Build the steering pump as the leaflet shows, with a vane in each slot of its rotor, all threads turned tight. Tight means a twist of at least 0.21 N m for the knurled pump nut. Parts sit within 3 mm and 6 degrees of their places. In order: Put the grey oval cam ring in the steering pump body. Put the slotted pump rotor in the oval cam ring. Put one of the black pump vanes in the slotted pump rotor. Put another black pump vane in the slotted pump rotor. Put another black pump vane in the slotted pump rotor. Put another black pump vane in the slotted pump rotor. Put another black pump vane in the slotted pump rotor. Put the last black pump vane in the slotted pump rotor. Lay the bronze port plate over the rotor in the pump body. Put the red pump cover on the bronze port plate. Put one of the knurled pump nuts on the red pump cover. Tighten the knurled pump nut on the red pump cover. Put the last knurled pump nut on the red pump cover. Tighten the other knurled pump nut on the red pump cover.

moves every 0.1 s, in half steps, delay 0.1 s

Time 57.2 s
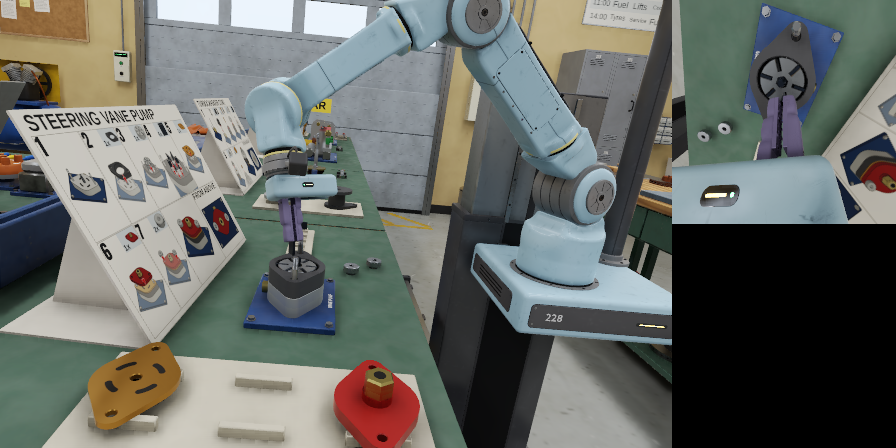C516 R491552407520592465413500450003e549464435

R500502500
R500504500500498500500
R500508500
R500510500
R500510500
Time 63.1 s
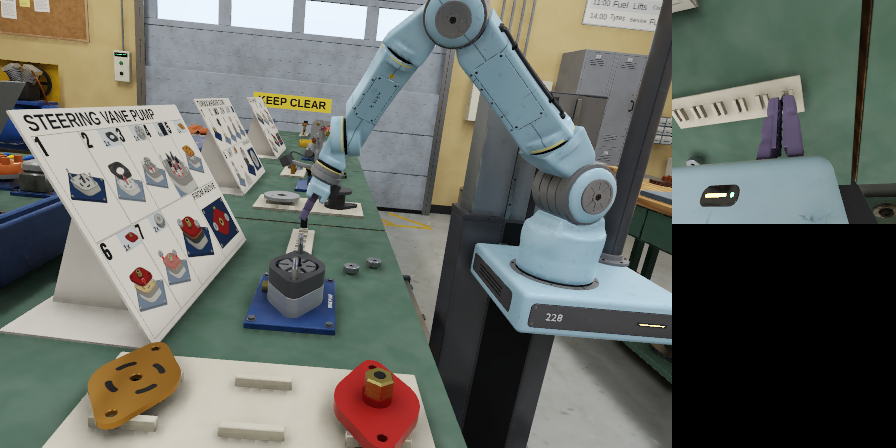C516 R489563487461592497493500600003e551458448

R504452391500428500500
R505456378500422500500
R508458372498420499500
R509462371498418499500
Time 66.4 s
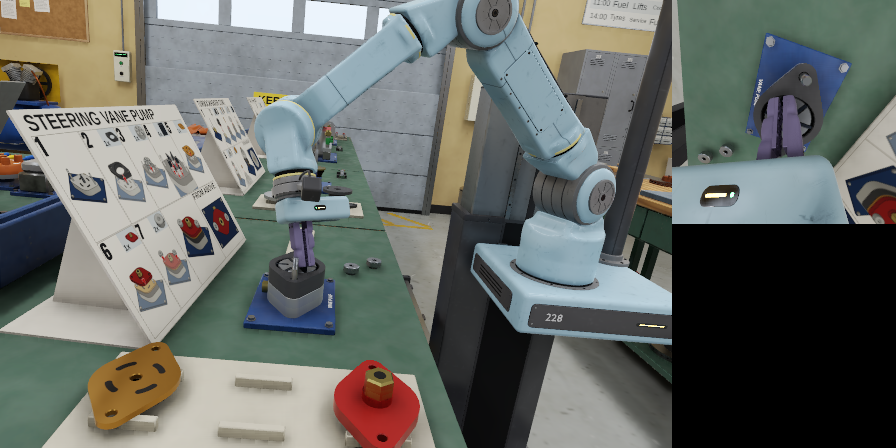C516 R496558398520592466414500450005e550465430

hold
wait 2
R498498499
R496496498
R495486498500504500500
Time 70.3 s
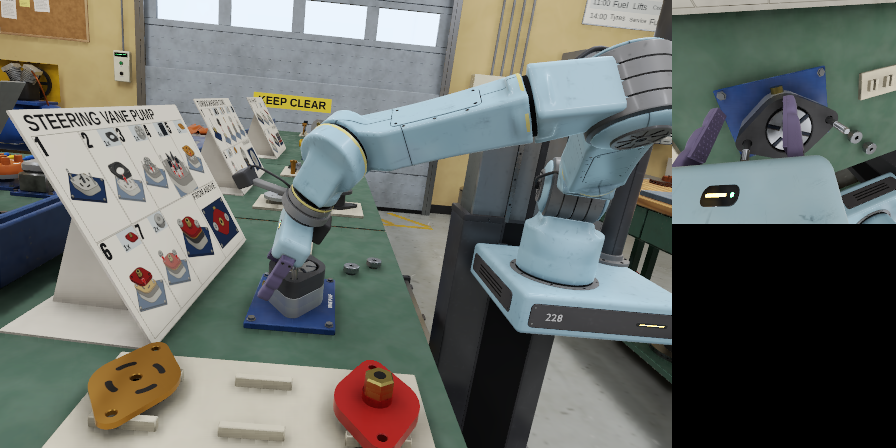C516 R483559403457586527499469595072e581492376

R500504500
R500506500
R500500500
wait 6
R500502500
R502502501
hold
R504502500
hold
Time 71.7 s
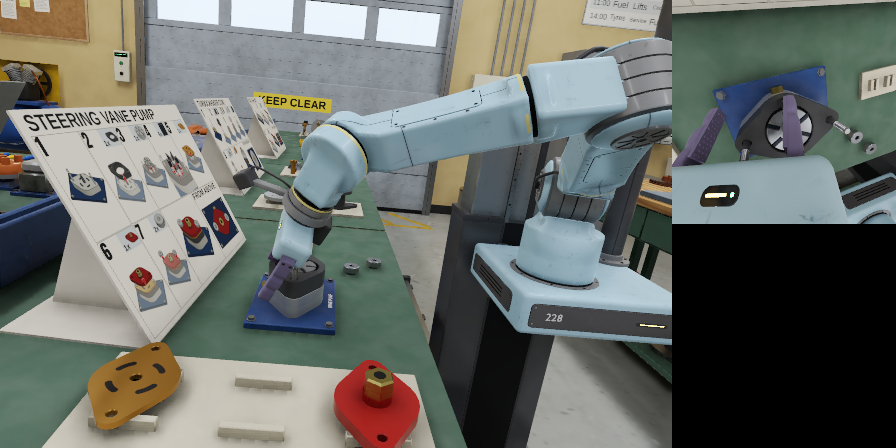C516 R484559403457586527499469595072e581492375

R504500500
hold
R503496499
R503492499
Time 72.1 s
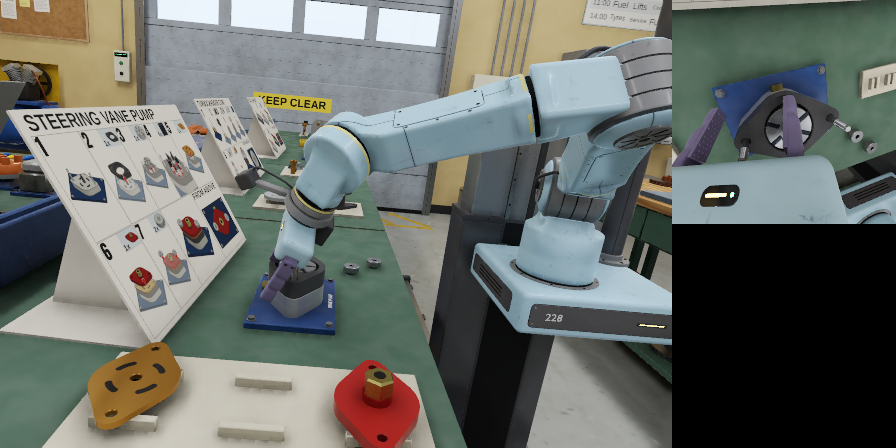C516 R484559403457586527499469595072e582492375

R500484500
R500480500
R500488500
R500496500
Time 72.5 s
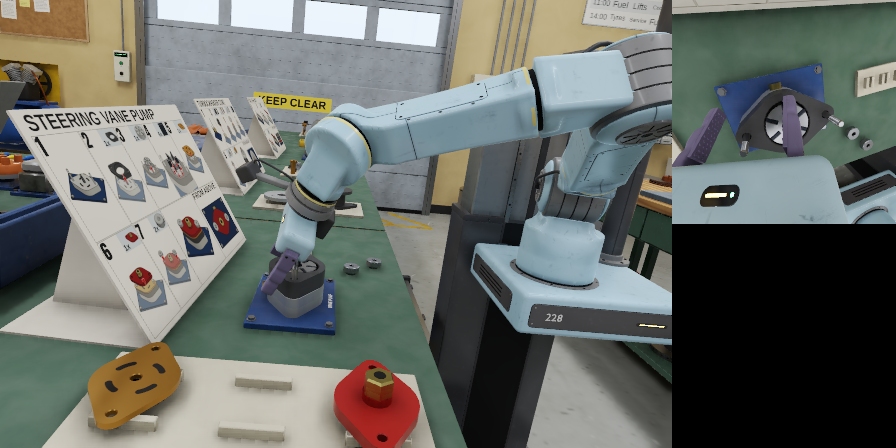C516 R485555403458586527499469595072e583490376

hold
hold
R495488491500496500500
R486480477497486501500
R472486449490460507500
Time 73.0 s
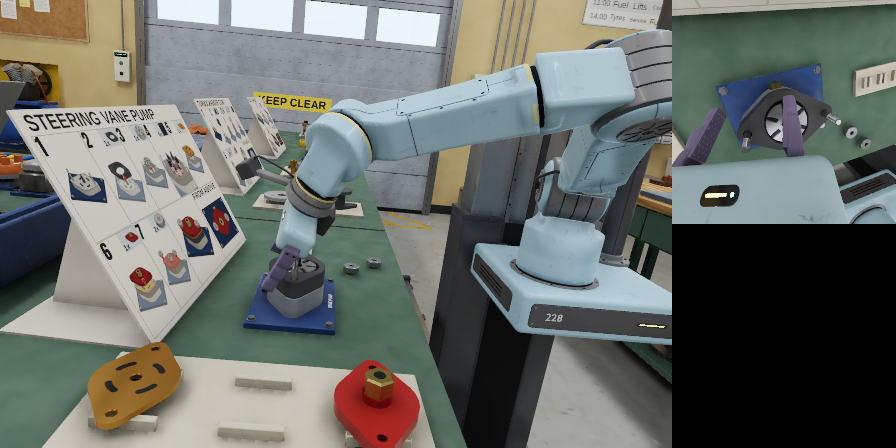C516 R484554403457586527498469595072e583489376

R461498424483438508472
R461504420483434508500
R463504420483436510500
R465506421483438508500
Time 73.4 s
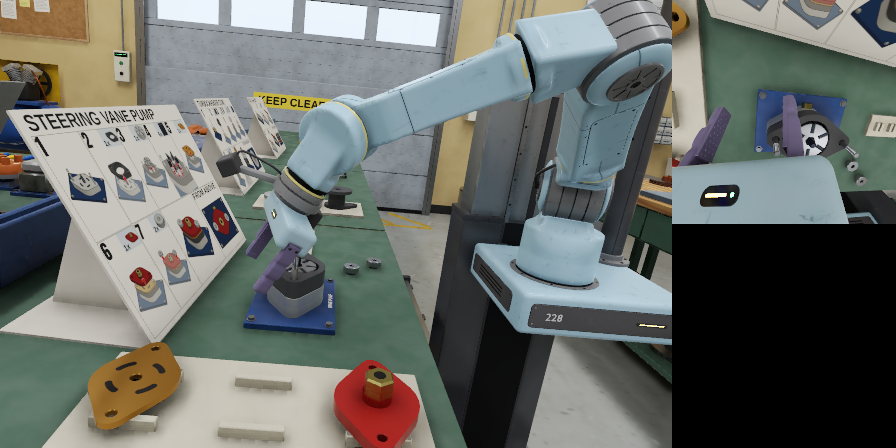C516 R477553389448585501463477590060e578478386

R466508424482438505500
R466510422481438503500
R467510420480434500500
R467516416479430497500
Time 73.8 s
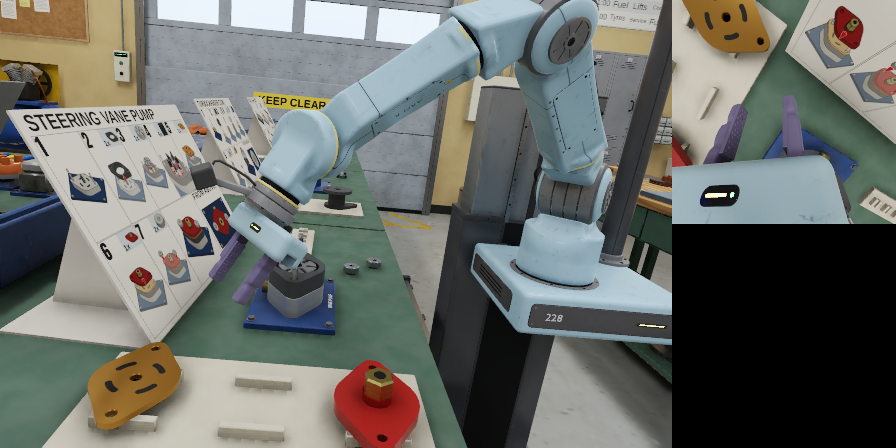C516 R469555369454581463423485562044e557474405

R468518418479432497500
R474516434482442496500
R481514448485452495500
R482512455486456496500
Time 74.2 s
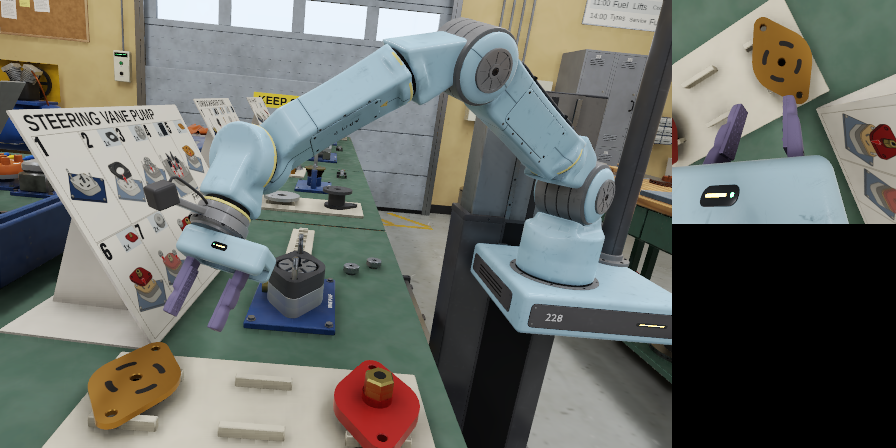C516 R463559353480575437403492522044e541490412

R486516463490464498500
R490520474492476499500
R495516482496486500500
R497510492
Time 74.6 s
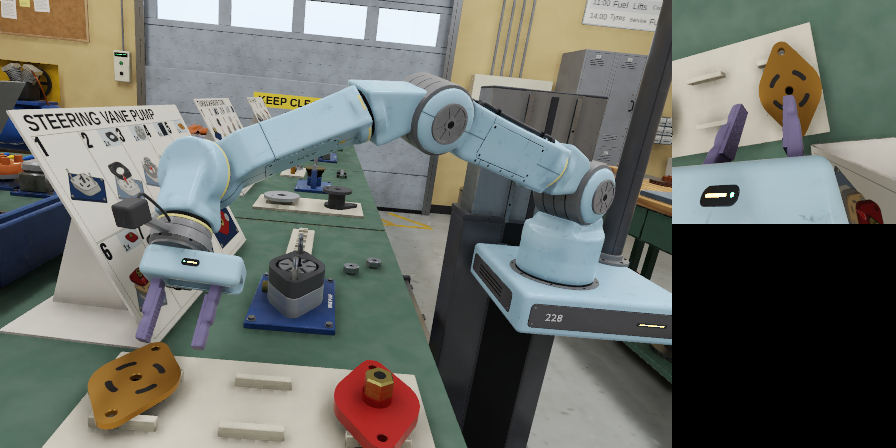C516 R460562347496571430400495501044e534504413

hold
hold
hold
R500512489
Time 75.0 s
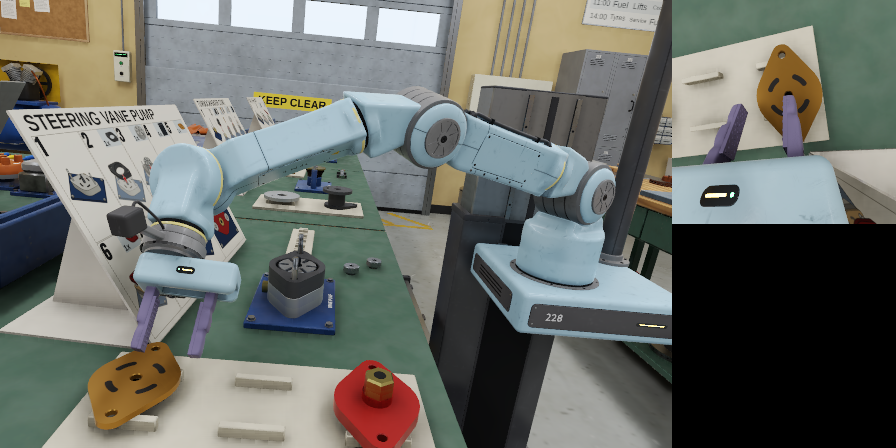C516 R460563346497571430400494498044e533507413

R501522478498498499500
R502524481
R500516491
R501512498
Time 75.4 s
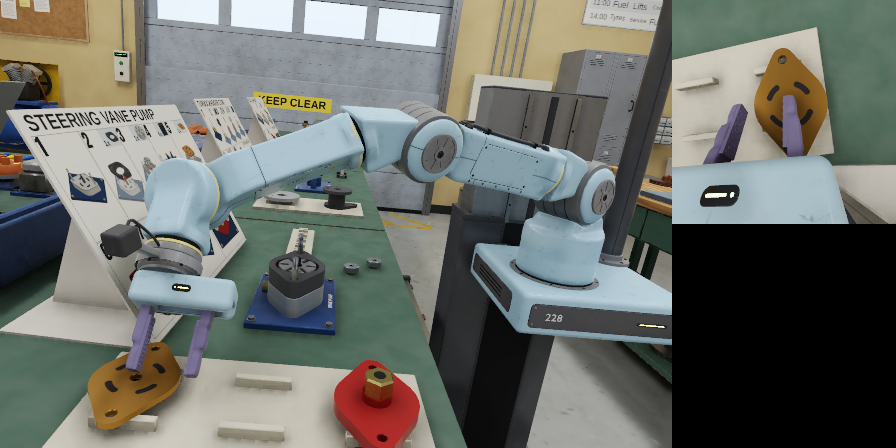C516 R460567342498570429400495497044e533512412

R500512500
R500506500
hold
R500506500502500501480
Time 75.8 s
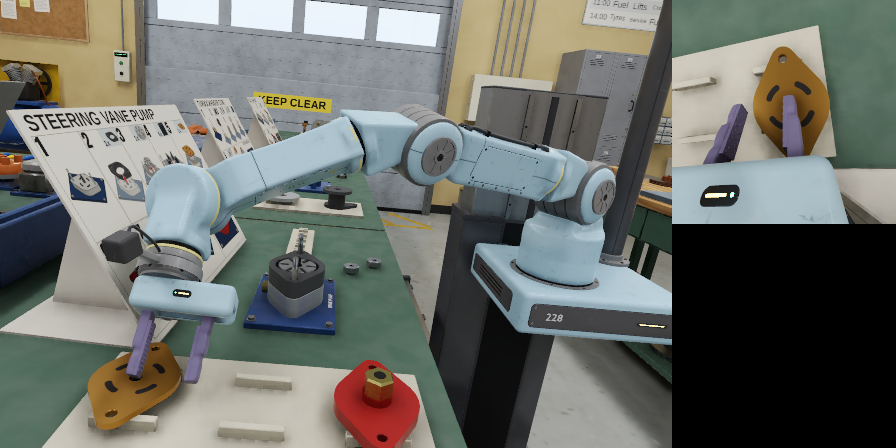C516 R460568342498570429400495497044e533513412

hold
R500506500501500498500
hold
hold
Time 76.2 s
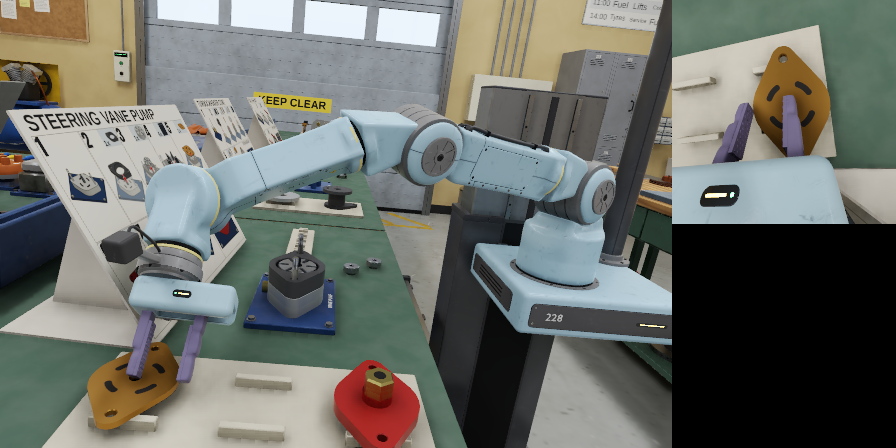C516 R460568342498570429400495497036e533514412

hold
R498494499
R499478502
R501452503
R504434506
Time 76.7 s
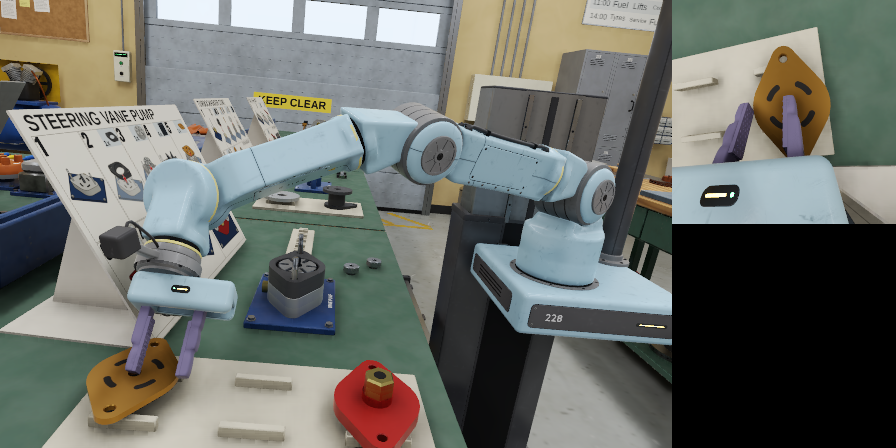C516 R460566342498571429400495497036e533513412

R513442525
R526454546
R535460559
R542468569
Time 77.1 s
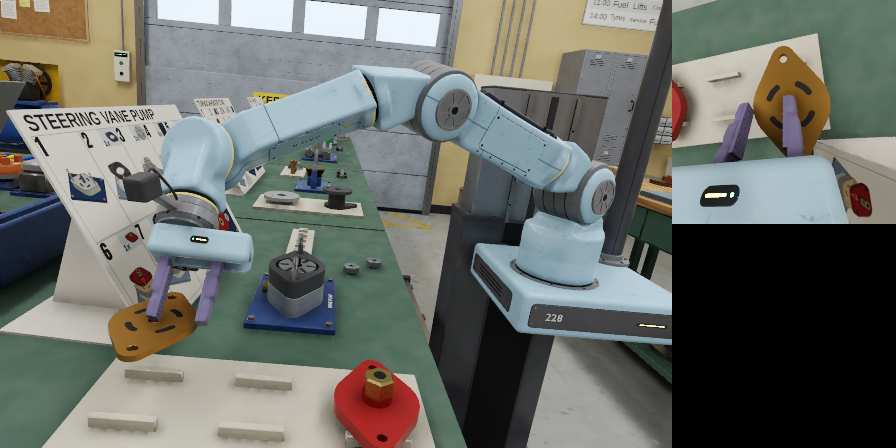C516 R465553351498570429400495498036e538492416

R544474578500502500500
R548474589
R556476597
R558480602
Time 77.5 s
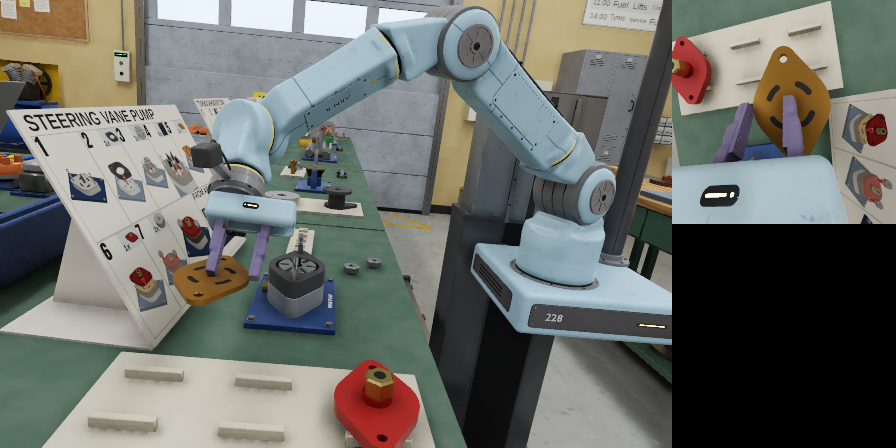C516 R476548370497570429400495499036e545472426

R557482604
R555486598
R553492593500500500500
R546496579
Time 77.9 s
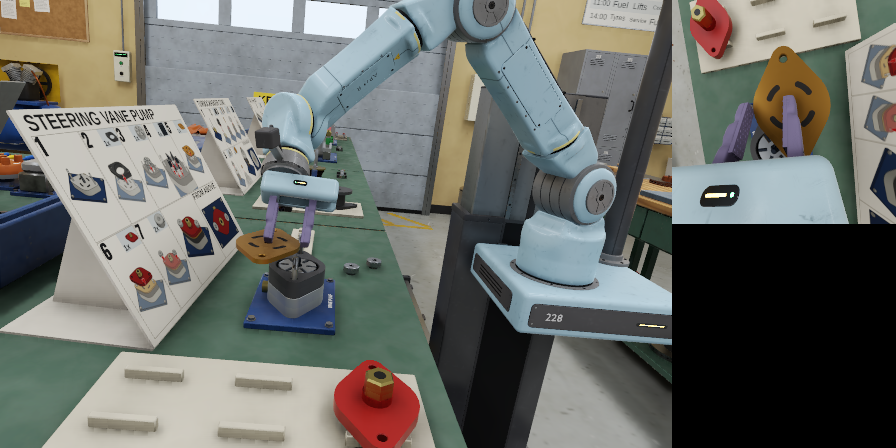C516 R488545392497570429400494499036e552459438

R535498564
R523504543501502498500
R512510527
R506508511500500500500
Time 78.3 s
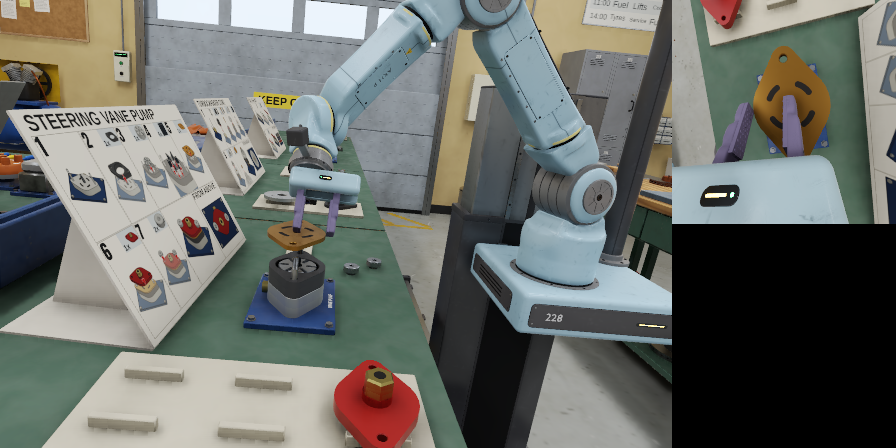C516 R494546401497571429400495500036e555456443

hold
hold
R499498502
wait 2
R500508500498498499500
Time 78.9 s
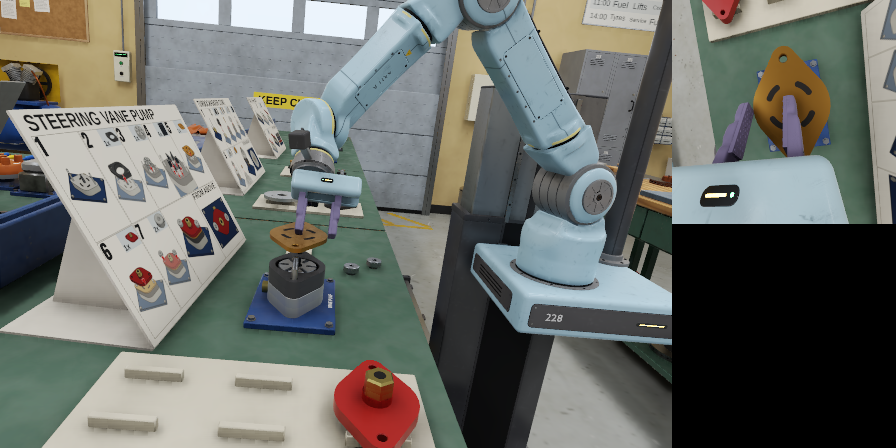C516 R494547402497571429400495500036e555456444

R499516502
R499518502
R501516503498500499500e490508509
R502518501e488510508
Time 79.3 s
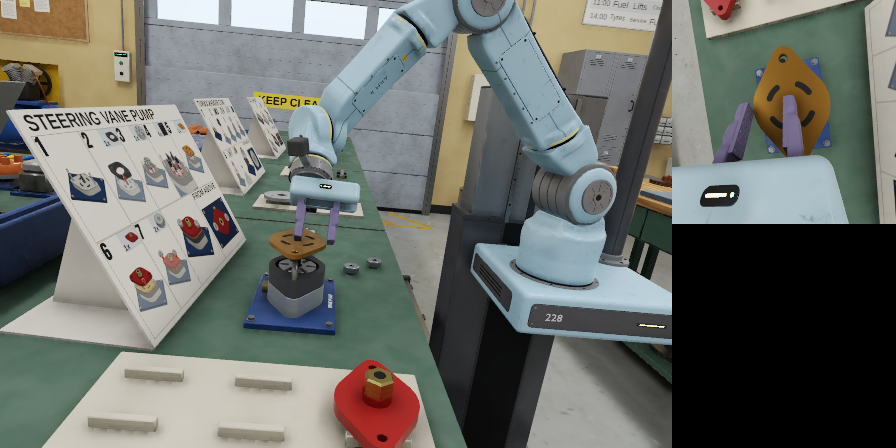C516 R495550402498570428400496498036e552458445

R499522502e486512503
R500518500e489510500
R499514502
hold
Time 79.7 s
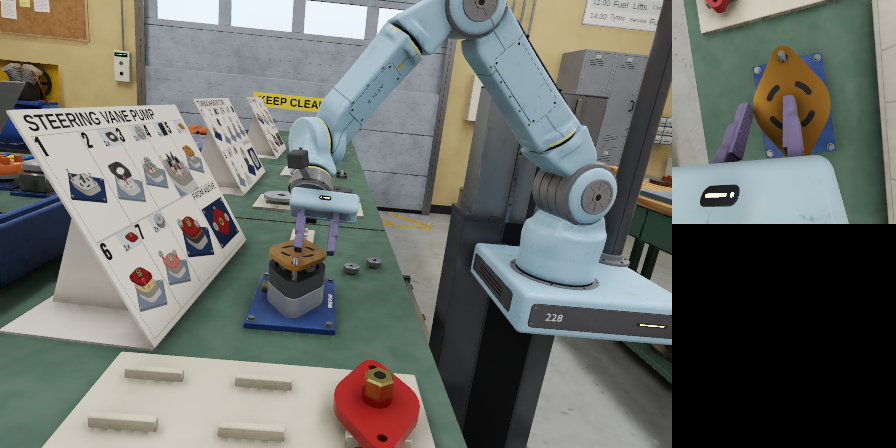C516 R495554402498570428400496498036e550460445

hold
hold
R500500500500500500510
hold
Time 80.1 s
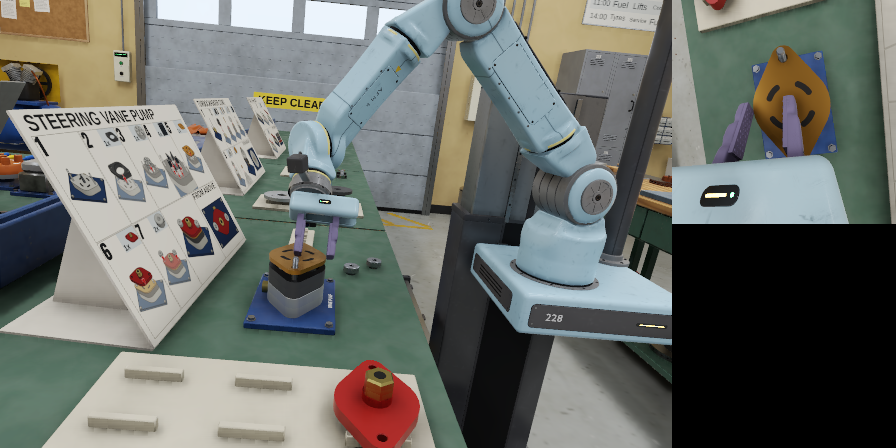C516 R495555402498570428400496498038e549460445

hold
R500500500
hold
R498498499
R500490496502502501500
R505480489502504501500
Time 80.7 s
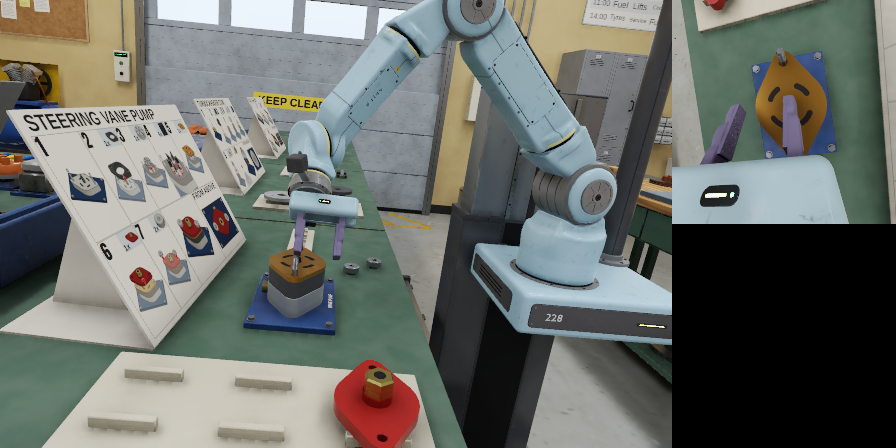C516 R494555402498570428400496499046e550460444

R514478467505516498500
R524484436511534494500
R534490412517546492492
R539494406518550493500
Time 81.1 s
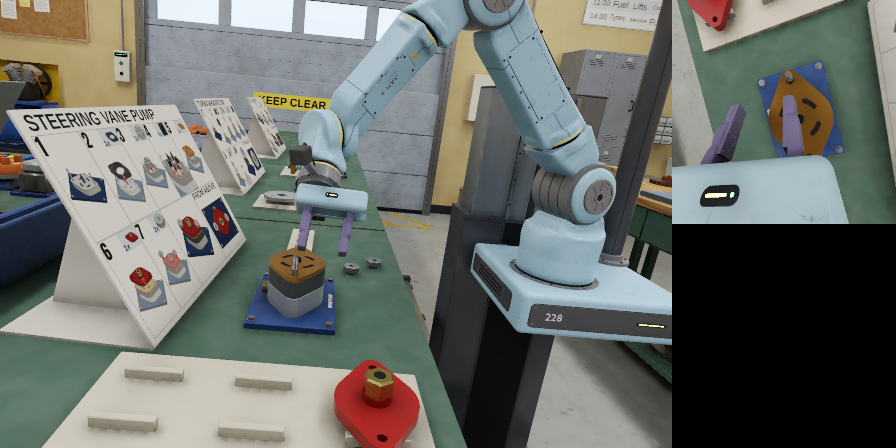C516 R497551395490573432401498512046e557455438

R539496412518550495500
R534500423513544495500
R530502432511538494500
R527504438512534492500
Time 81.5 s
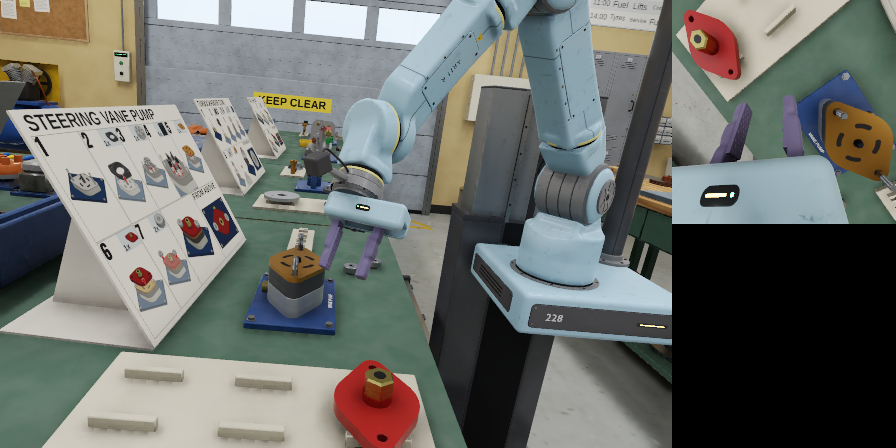C516 R506550374471581450413499549038e574451419

R527506438510532491500
R527508438508532492500
R526510440508534492500
R530510437508536491500
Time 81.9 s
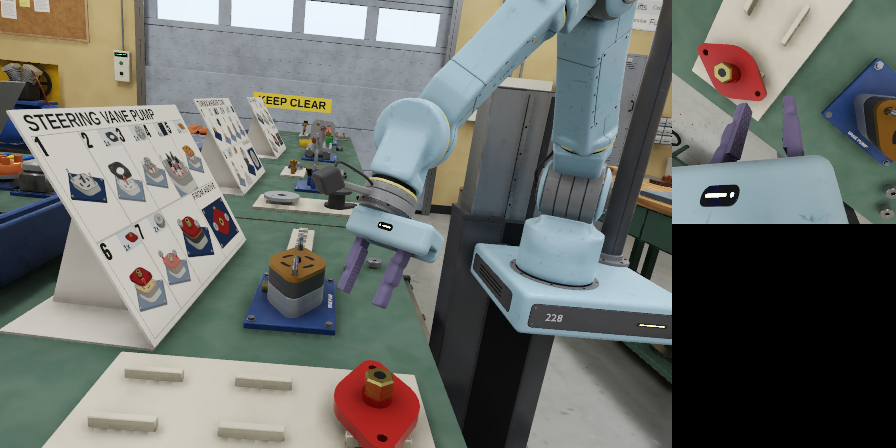C516 R511551363466586462425500566038e584454406

R531510435508538491500
R528512440508534492500
R520516459504524495500
R510516478502512496500
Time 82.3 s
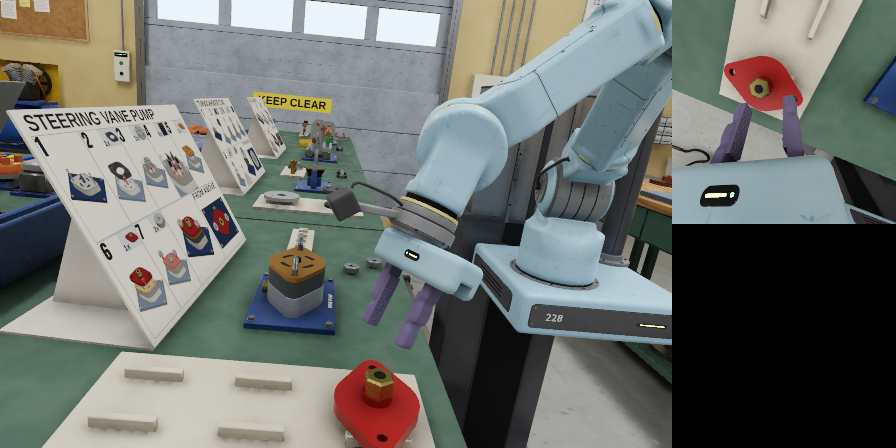C516 R518554348464590478447500585038e602468383

hold
R502504496
hold
hold
